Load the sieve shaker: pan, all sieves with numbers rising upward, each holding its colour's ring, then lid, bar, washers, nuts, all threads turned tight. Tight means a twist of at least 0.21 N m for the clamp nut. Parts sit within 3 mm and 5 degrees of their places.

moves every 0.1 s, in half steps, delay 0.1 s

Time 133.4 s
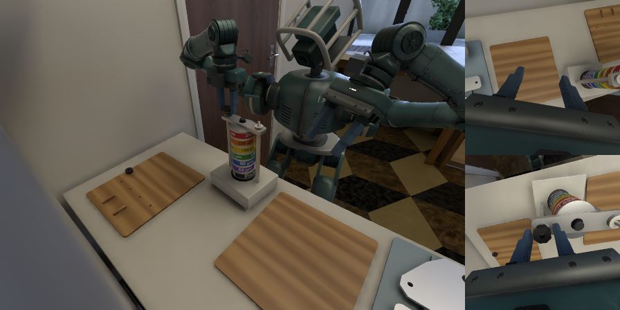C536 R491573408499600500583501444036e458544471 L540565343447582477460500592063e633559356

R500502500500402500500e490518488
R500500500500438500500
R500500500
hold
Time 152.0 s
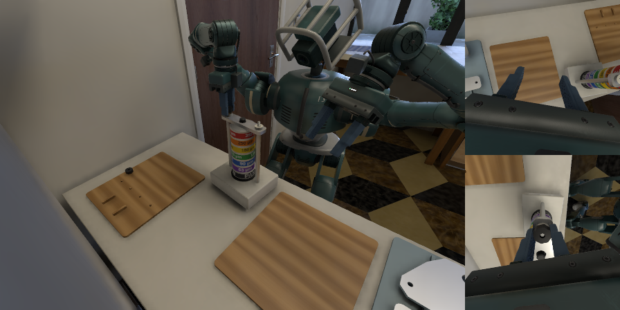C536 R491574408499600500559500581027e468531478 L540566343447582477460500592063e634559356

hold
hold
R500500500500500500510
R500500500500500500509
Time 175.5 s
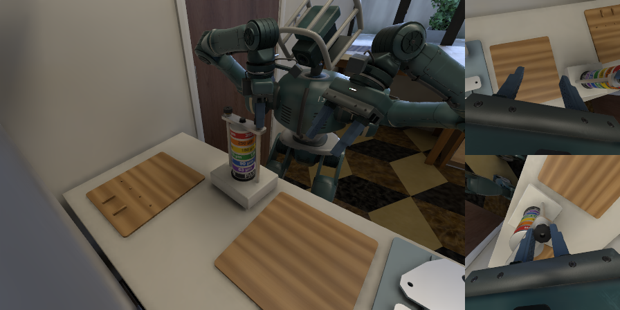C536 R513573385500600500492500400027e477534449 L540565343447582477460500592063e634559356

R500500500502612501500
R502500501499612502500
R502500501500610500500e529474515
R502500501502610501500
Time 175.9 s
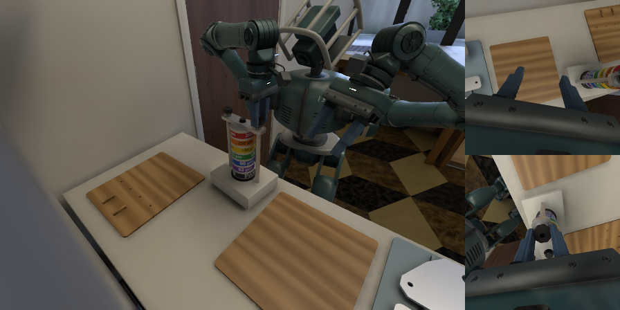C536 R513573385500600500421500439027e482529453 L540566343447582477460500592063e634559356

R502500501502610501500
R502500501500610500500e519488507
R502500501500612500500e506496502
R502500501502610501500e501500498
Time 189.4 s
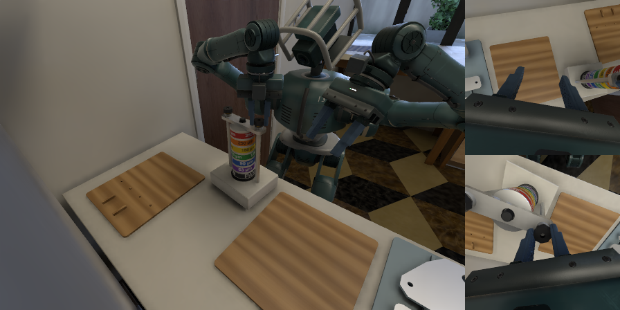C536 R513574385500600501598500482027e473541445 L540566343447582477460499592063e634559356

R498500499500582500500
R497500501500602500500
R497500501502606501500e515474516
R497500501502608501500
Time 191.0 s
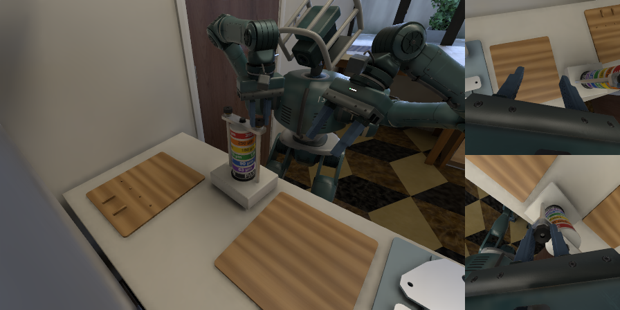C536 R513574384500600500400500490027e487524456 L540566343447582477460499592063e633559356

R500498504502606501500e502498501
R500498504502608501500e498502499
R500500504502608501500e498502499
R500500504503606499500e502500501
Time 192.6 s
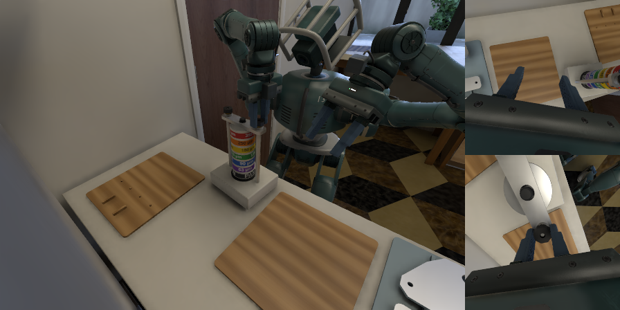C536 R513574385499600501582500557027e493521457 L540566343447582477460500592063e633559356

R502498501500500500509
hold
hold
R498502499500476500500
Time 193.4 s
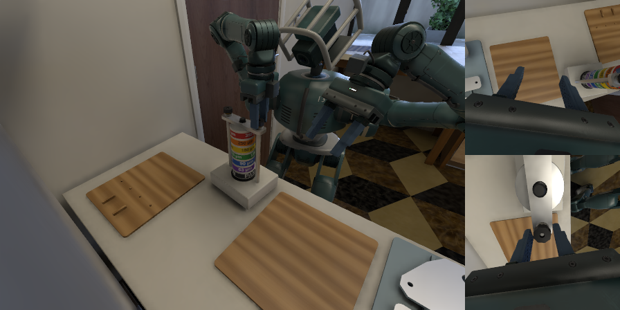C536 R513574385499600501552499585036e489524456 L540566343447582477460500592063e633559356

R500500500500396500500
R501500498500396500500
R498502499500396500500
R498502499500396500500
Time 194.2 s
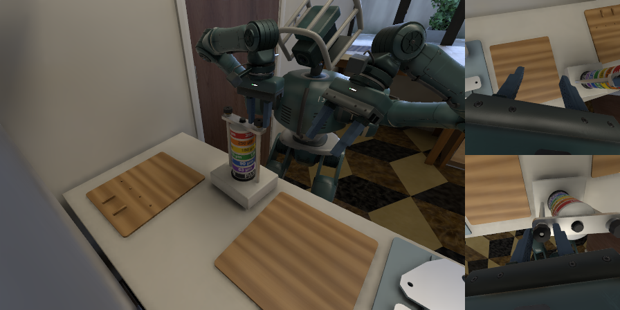C536 R513574385499600500415499553036e477534450 L540566343447582477460500592063e633559356

R500502500500394500500
R500502500500396500500
R500500500502396501500e490520486
R500500500503396499500e497510492
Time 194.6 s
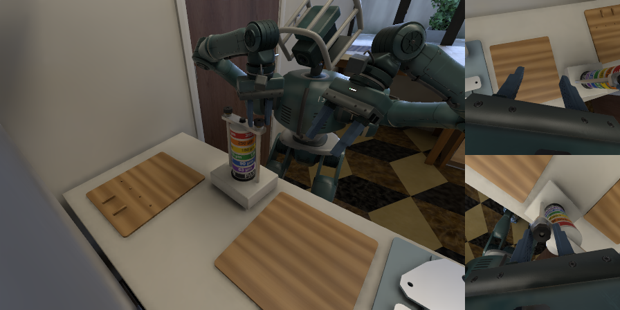C536 R513574385499600500403499477036e474539446 L540566343447582477460500592063e633559356

R500500500501396498500e499504497
R500500500500396500500e498502499
R500500500500396500500e498502499
R502500501500394500500e501496503
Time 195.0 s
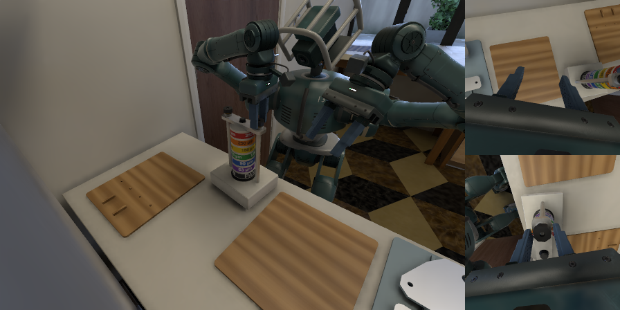C536 R513574385499600501447500415036e473541445 L540566343447582477460500592063e633559356

R500500500501394498500e500502500
R500500500501396498500e500500500
R500500500500396500500e499504497
R500500500500418500500
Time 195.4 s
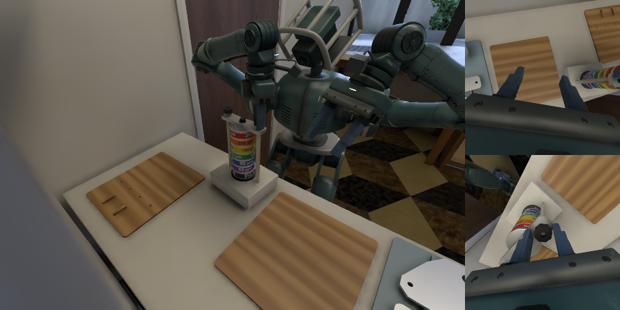C536 R513574385500600501523501403036e473541445 L540566343447582477460499592063e633559356

R500500500500460500500
hold
hold
R500500500500502500480
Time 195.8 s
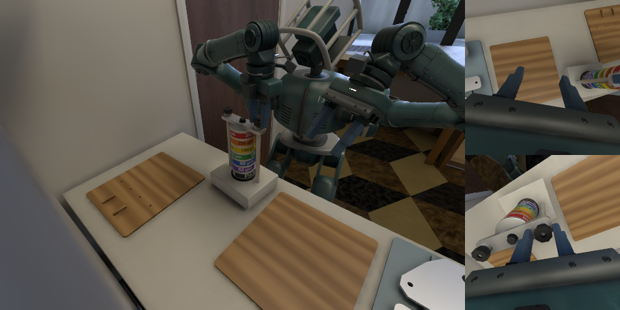C536 R513574385499600501557501418036e473542444 L540566343447582477460500592063e633559356

hold
R500500500500500500500
hold
hold
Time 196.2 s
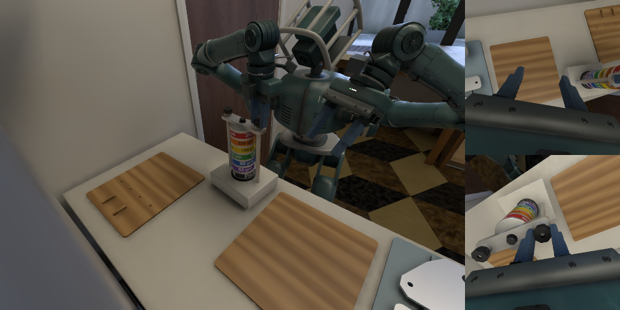C536 R513574385500600500557501418027e473542444 L540566343447582477460499592063e633559356

hold
R499500502502524501500
R499500502502564501500e508482512
R499500502500594500500
R499500502500604500500
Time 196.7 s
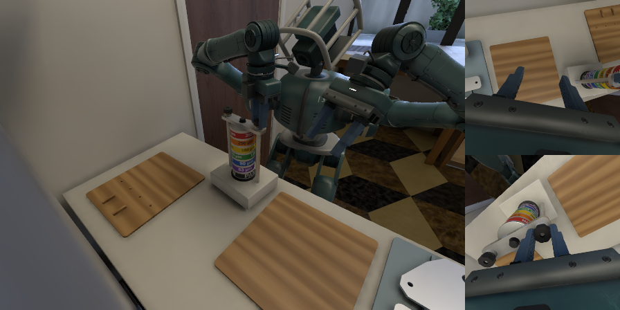C536 R513574385500600500538501407027e473541445 L540566343447582477460500592063e633559356

R499500502500604500500e515474516
R499500502500604500500
R499500502500606500500
R499500502500604500500e520474516
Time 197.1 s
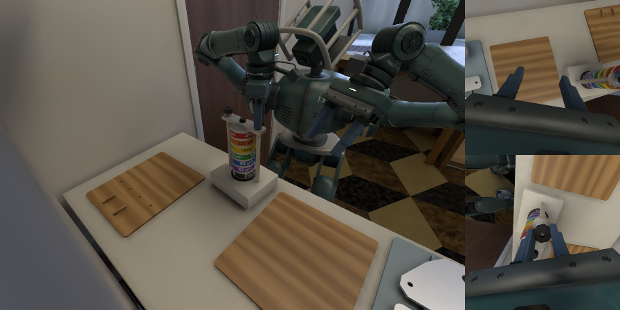C536 R513574385500600500463500407027e476536449 L540566343447582477460499592063e633559356

R499500502502604501500
R499500502502604501500
R499500502500604500500e524474516
R499500502500606500500
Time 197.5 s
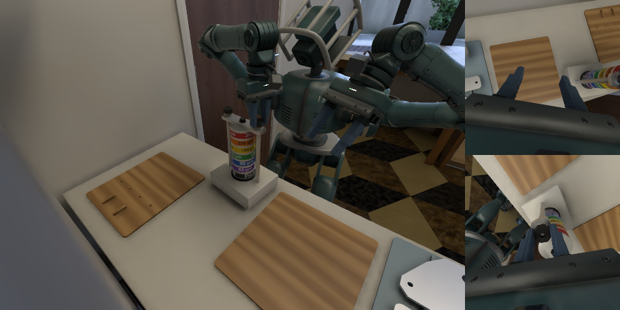C536 R513574385500600500408500460027e480531452 L540566343447582477460499592063e633559356

R499500502502606501500
R499500502502604501500e533476515
R499500502502604501500e524482511
R499500502502604501500e509494504
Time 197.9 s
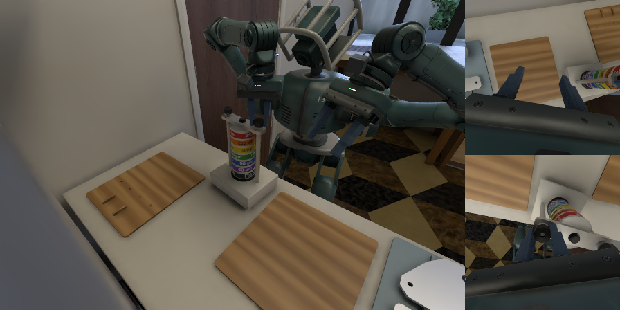C536 R513574385500600500407499537027e486525455 L540566343447582477460499592063e633559356

R499500502502604501500e502498501
R499500502502604501500e500500500
R499500502502604501500e496502499
R499500502502602501500e502500501
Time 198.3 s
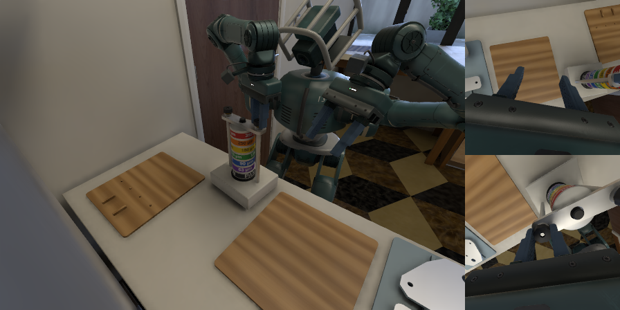C536 R513574385499600500460499591027e487524456 L540566343447582477460499592063e633559356

R499500502502604501500e504498501
R499500502502606501500e500500500
R499500502500582500500
R499500502500542500500e502500501
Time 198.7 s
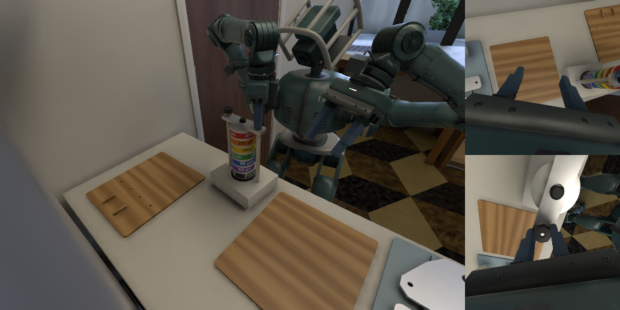C536 R513574385499600500534500594027e487524455 L540566343447582477460499592063e634559356

hold
hold
hold
R499500502502502501510
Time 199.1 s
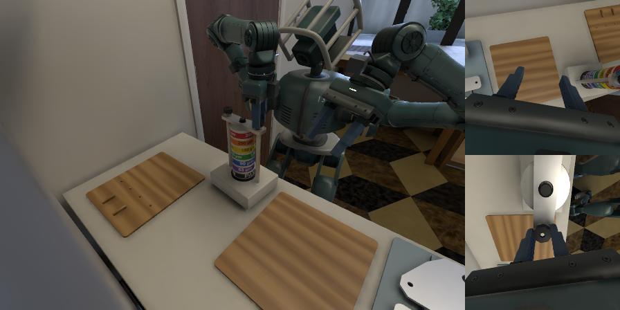C536 R513574385499600500550500587027e487524456 L540566343447582477460499592063e633559356

R499500502502502501509
hold
hold
R502492501
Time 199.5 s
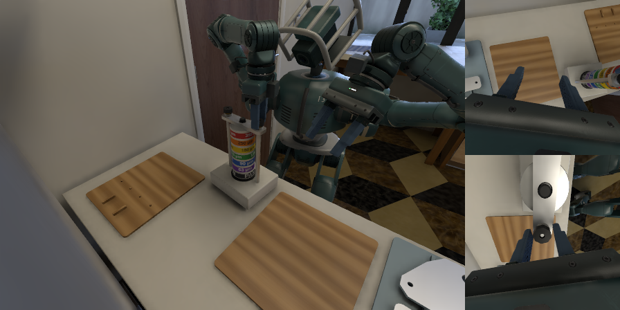C536 R513574385499600501551500586036e488524455 L540566343447582477460500592063e633559356

R502476501
R508468512500498500500
R518468530498492499500
R531474554500484500500
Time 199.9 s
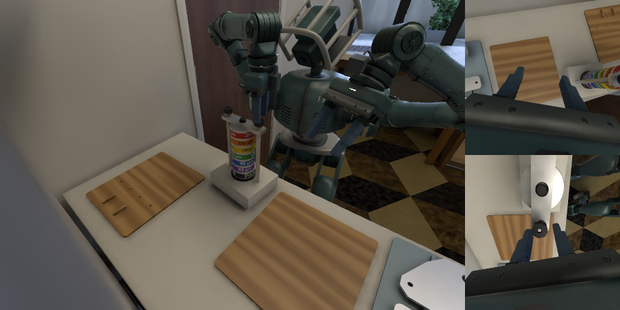C536 R514569387499600501550500587036e489523456 L540566343447582477460499592063e633559356

R544478576500480500500
R552480588500478500540
R553480591501476498540
R552482588501476498540e484500543
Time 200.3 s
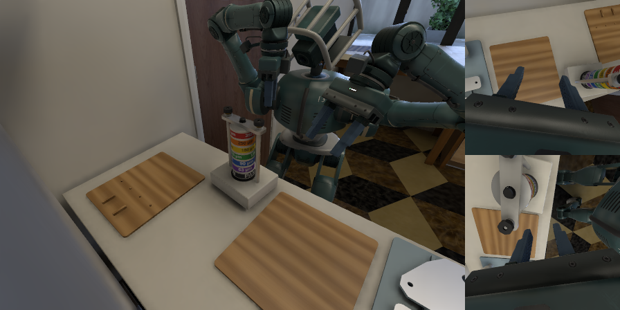C536 R524564403499600500536500593042e488520467 L540566343447582477460499592063e633559356

R550484587500476500533e481504533
R543486574502480501500e480506518
R531488553503486499500e486506508
R517494528501492498500e492504503
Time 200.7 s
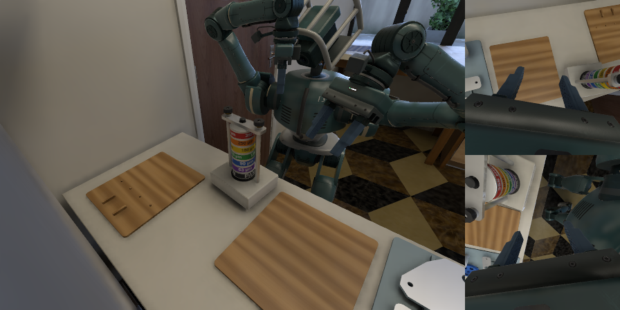C536 R533561420498600500520500598078e484520475 L540565343447582477460500592063e633559356

R507498511
hold
hold
hold
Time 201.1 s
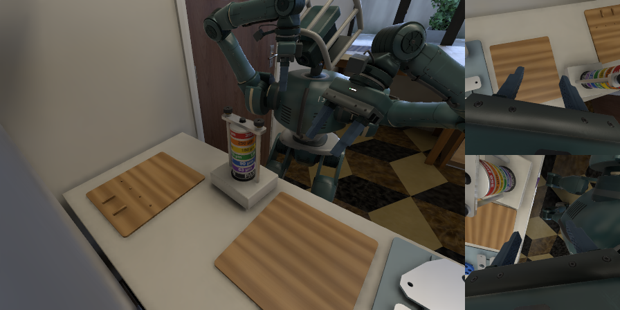C536 R535561423499600500518500598079e483521476 L540566343447582477460500592063e633559356

hold
hold
hold
hold
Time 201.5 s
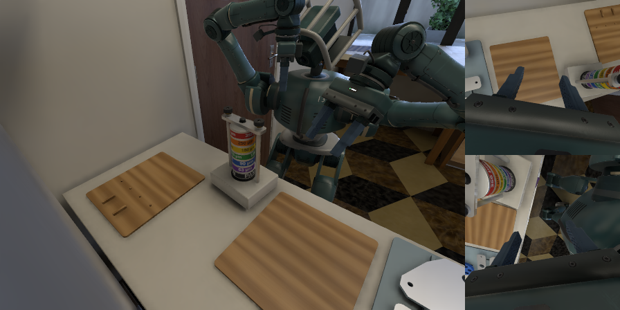C536 R535561423499600500518500598079e483521476 L540566343447582477460500592063e633559356

hold
hold
hold
hold
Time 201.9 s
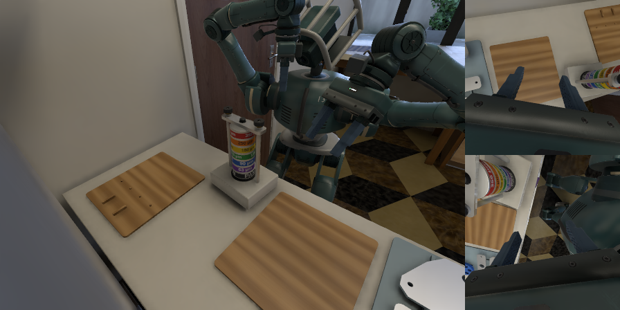C536 R535561423499600500518500598079e483521476 L540566343447582477460500592063e633559356

done
